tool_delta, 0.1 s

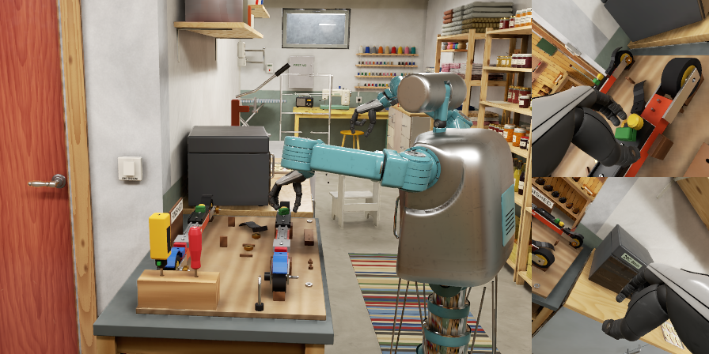R 365 277 2135, -17 98 6, -93 -18 31, 21, tips 15 22 125, 15 72 126, 6 44 74. L 74 490 1810, -5 100 -4, 94 3 -33, 47, tips 15 -16 125, 24 -78 125, 7 -77 125. Base. Camera 1495, 0 21 98, 100 -1 0

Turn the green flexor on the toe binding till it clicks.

R500500500500500500501t500500500i500500500m500500500 L500500492500501495501t500500500i500500500m500500500 B500500500
